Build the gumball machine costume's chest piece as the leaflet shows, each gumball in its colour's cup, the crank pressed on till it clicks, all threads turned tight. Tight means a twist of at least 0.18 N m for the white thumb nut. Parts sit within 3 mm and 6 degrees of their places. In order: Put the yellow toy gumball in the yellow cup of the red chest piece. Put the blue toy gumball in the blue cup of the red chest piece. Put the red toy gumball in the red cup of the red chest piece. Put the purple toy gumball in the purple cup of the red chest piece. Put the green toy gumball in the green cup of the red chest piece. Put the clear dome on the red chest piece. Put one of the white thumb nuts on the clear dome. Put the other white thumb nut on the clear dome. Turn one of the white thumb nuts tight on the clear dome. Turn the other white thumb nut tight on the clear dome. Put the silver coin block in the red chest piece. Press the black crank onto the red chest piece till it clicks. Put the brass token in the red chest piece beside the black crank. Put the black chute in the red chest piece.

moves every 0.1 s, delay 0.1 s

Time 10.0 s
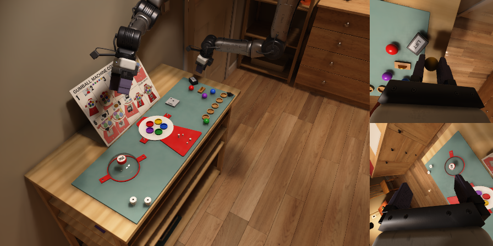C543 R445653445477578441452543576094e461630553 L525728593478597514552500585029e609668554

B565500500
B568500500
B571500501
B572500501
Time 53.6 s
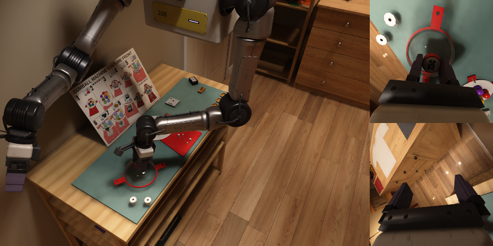C543 R394657360478578441452543576094e410635467 L461723432476596487467504594037e553671447

L503487535495536500500
L503488535494536500500
L503489535493536501500
L504490535493535501500
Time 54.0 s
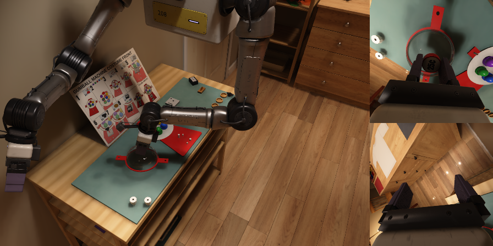C543 R394657360478578441452543576094e410635467 L462718446470595493519513597037e557669441

L504491535493535500500
L504493535493535500500
L503494535493536499500
L504496535493536498500
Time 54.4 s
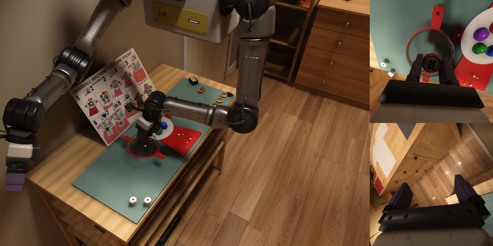C543 R394657360478578441452543576094e410635467 L464715461468595499565523573037e556668436

L504497535494535497500
L505498535495535495500
L505499534496535494500
L506500534498535493500
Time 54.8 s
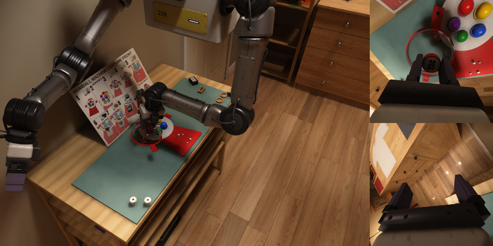C543 R394657360478578441452543576094e410635467 L466714476476597506593522529037e548666432

L506501534500535491500
L507503533502535489500
L506505532504534489500
L507506531506533489500
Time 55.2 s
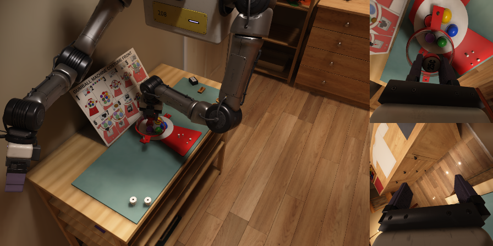C543 R394657360478578441452543576094e410635467 L469716490495599515598508479037e535664432

L506511526506528490500
L504515520506521492500
L503516512504513496500
L502513506502506498500
